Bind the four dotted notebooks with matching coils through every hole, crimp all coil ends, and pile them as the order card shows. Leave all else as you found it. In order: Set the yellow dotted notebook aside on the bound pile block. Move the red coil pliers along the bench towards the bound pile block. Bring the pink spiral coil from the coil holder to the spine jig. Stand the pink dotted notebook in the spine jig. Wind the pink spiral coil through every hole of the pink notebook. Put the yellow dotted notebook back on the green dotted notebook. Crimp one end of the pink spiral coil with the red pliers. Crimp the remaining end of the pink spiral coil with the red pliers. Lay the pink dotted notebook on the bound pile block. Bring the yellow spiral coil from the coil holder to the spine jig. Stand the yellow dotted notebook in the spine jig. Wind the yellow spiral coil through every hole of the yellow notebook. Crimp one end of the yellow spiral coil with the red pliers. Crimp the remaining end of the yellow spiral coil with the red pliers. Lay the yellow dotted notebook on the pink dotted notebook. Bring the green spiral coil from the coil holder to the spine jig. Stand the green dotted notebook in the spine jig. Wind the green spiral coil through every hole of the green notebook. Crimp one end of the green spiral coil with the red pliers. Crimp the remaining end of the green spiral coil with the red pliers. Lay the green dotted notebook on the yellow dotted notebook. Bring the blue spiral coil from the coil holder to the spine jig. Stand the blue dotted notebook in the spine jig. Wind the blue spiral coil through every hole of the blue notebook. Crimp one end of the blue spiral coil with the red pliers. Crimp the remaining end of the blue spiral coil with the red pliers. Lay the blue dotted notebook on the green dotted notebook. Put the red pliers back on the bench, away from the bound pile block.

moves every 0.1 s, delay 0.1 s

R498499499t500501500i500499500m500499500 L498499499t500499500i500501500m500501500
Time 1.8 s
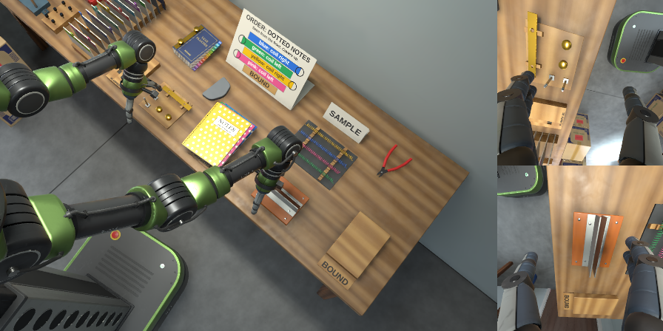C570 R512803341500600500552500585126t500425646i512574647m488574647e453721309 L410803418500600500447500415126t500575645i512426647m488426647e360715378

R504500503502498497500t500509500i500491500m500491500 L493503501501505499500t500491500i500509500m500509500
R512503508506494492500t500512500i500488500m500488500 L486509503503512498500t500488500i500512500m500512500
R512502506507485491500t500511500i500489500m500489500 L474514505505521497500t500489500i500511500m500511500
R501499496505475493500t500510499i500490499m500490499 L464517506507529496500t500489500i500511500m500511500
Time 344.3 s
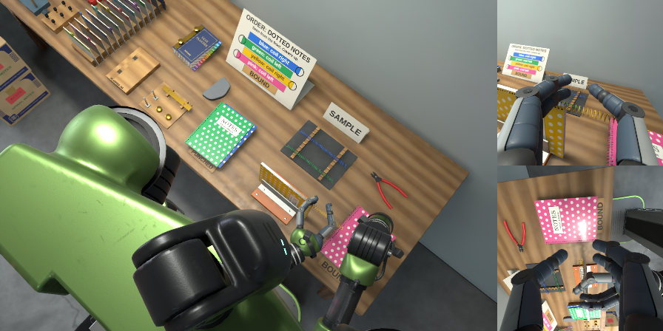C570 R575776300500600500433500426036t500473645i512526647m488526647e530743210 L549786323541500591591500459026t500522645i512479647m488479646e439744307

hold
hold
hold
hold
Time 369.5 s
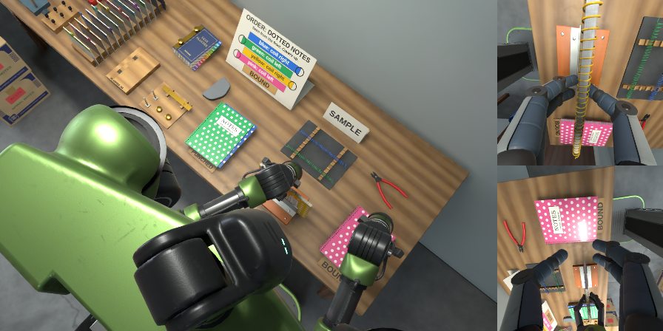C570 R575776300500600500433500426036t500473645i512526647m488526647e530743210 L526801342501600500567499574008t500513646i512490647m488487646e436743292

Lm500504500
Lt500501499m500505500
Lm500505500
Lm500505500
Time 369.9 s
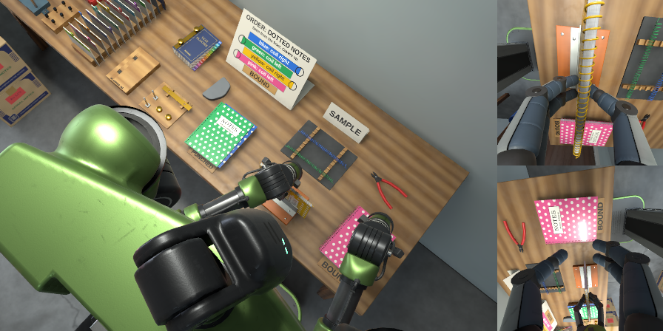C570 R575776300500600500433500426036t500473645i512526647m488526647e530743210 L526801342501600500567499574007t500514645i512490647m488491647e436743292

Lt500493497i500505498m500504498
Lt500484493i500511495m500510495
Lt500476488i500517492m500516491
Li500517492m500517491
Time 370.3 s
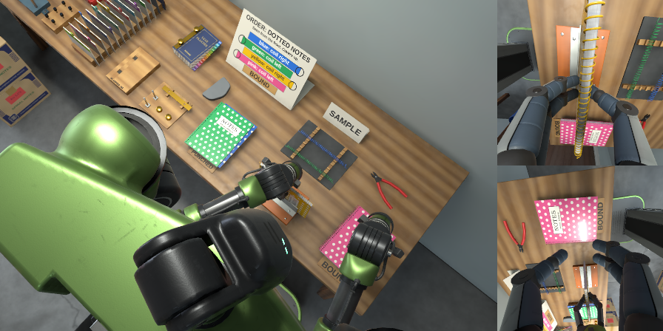C570 R575776300500600500433500426036t500473645i512526647m488526647e530743210 L526802342501600500568500574003t500512644i512492646m488492647e436743292

hold
hold
R503505511500502500500t500494500i500506500m500506500 L500487500
R508510524500503500500t500486500i500514500m500514500 L500474500
R513516540501506500500t500478500i500522500m500522500 L500462500
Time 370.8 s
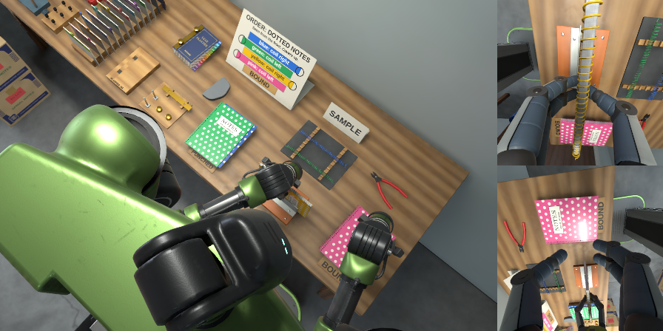C570 R576778303500600500431500427046t500468646i512531647m488531647e532744213 L526798342501600500568499574002t500511644i512492646m488492646e436743292

R516518550502507500500t500481500i500519500m500519500 L500457502500499500500
R516519557503507500500 L503455509500495496500
R514519559503506500500 L507456518501490491500
R512519560502505500500 L511466529501484484500
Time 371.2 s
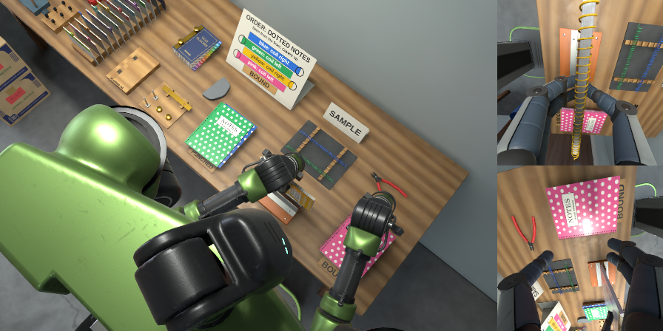C570 R581784321499600502426501433082t500449646i512549647m488549647e538746228 L527784345505600500564497577002t500511644i512492646m488492646e438744292

R510519560501505500500 L514477538501480478500
R509519561500504500500 L516486542501478474500
R508519561499504499500 L517491543501477472500t500480490m500518491
R508519561499503499500 L518493541500477471500
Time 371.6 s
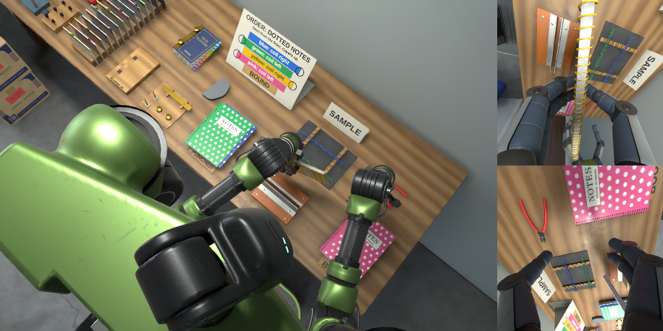C570 R585791341499600502423501437083t500449646i512550647m488550647e544744247 L533778359531595505541482589002t500511644i512492646m488492646e440744290

R508518558499503499500 L518495539500478471500
R507516551499503500500 L519496537500479470500
R505512540 L520496535500481469500
R503507524 L521496533499482468500
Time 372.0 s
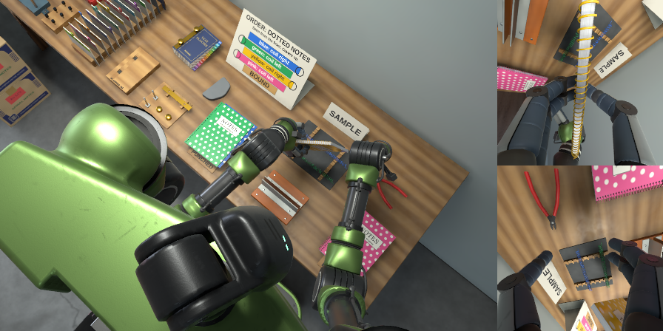C570 R587797359500600500421499439083t500449646i512550647m488550647e549738266 L540776372558580516510474596002t500511644i512492646m488492646e441744289

L523495531498483467500
R500500502 L525495530498485467500
L528493529498486467500
L530491528497489468500
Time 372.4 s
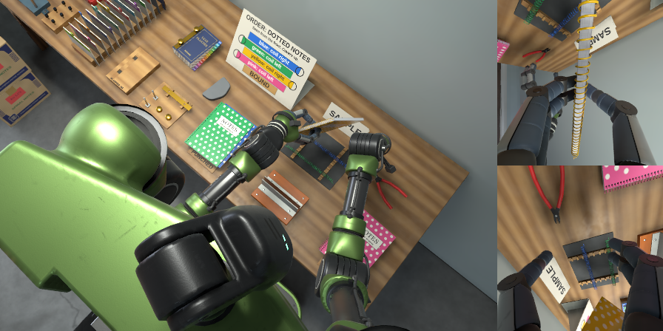C570 R587798362500600500420500439083t500449646i512550647m488550647e550736269 L549774384580554527483477596002t500511644i512492646m488492646e445745292

L531490526497491469500
L533487525496493470500
L536484525496495470500
L538481524496497471500
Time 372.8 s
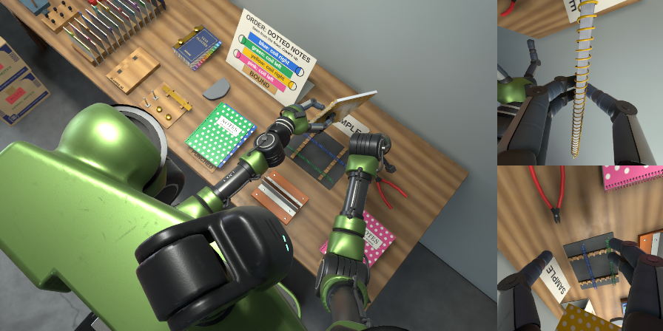C570 R587798363500600500420500439083t500449646i512550647m488550647e550736269 L560770393591525533468490594002t500511644i512492646m488492646e452746299

L536481521497499474500t500481490i500518491m500519490
L530482516497500478500
L519487509498500486500
hold
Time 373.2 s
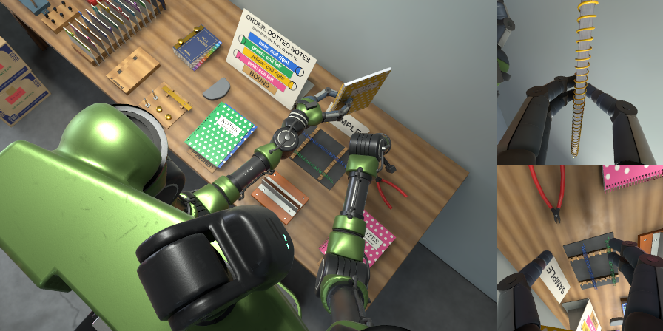C570 R588798363500600500420500439083t500449646i512550647m488550647e550736268 L571765400594502534466502594002t500511644i512492646m488492646e461745307

hold
hold
L499499499
hold
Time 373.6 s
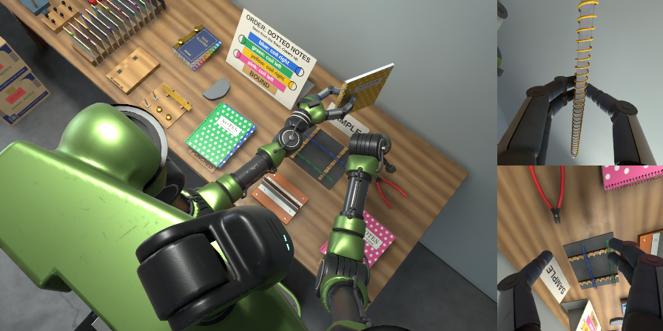C570 R587798362500600500420500439083t500449646i512550647m488550647e550736268 L571764400594501534466503594002t500511644i512492646m488492646e462745307

hold
hold
hold
R500499499
hold
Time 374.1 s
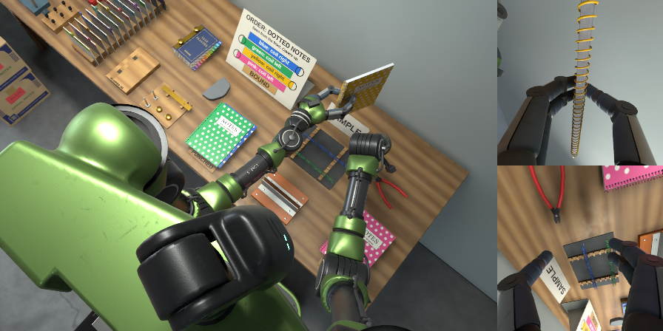C570 R588798362500600500420500439083t500449646i512550647m488550647e550736268 L571764400594501534466503594002t500511644i512492646m488492646e462745307

hold
B500499500
Lt500481491m500519489 B502490500
B504475500
B507459500
B509449500
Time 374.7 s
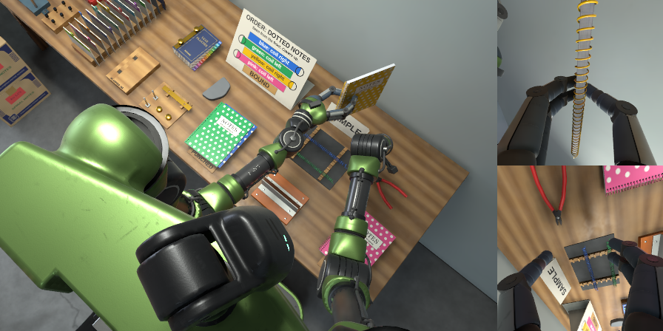C570 R591798360500600500420500439083t500449646i512550647m488550647e557736264 L575764398594500534466504594002t500511644i512492646m488492646e470745303

B510444499
B510445499
L497498500500500499500 B509453500
B506466500
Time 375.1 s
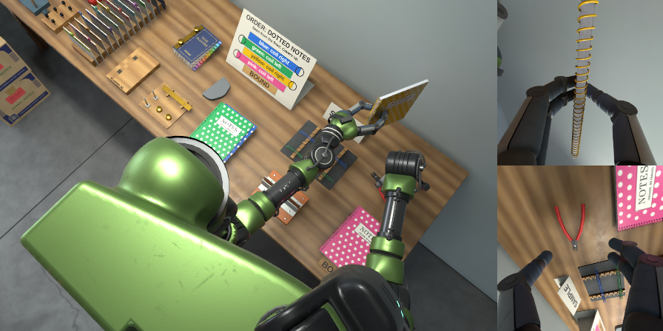C570 R614798347499600500420499440083t500449646i512550647m488550647e577736253 L598764384594501534466503594002t500511644i512492646m488492646e489745292

B503483500
hold
hold
hold
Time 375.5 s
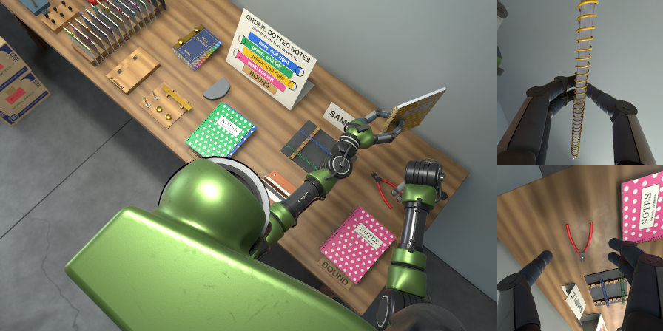C570 R619798344499600500420500440083t500449646i512550647m488550647e580736250 L603764381594500534466503594002t500511644i512492646m488492646e492745289

hold
R504500496500501500500
hold
Lt500482492
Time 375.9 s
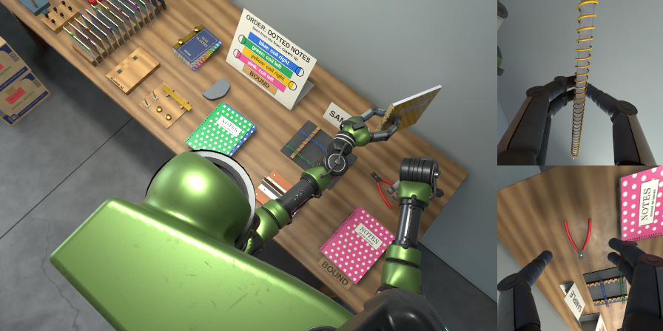C570 R618798344500600500420500440083t500449646i512550647m488550647e580736250 L602764382594500534466503594002t500511644i512492646m488492646e493745290

hold
hold
hold
hold
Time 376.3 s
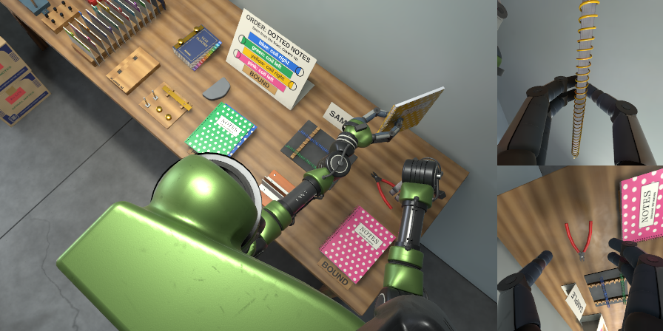C570 R619798344500600500420500440083t500449646i512550647m488550647e581736250 L602764382594500534466503594002t500511644i512492646m488492646e493745289

R500500499
L501500498
R500505498e501505501 L500505498e501506501
R500513499e501514501 L499513499e501514501
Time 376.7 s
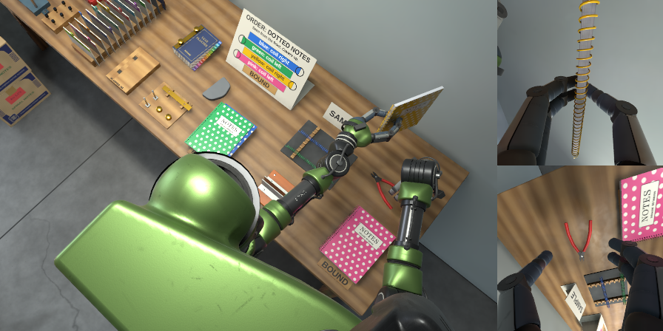C570 R619798344500600500420500440083t500449646i512550647m488550647e581736251 L602764382594500534466503594002t500511644i512492646m488492646e493745290

R499523499e501522501 L499522499e501522501
R499530499e501526502 L499529499e502526502
R500531499e501526502 L500531499e502527502
R500529499e501526501 L500529499e502527502
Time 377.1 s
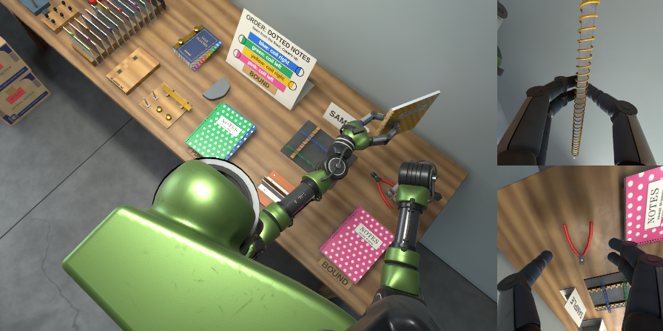C570 R619806344500600500420500440083t500449646i512550647m488550647e581744251 L602772382594500534466503594002t500511644i512492646m488492646e493753290

R500527499e501526501 L500526499e501527501
R499525499e500527501 L499524499e501527501
R499521498e500527501 L499520499e500527500
R499513499e500520501 L499512499e500520500
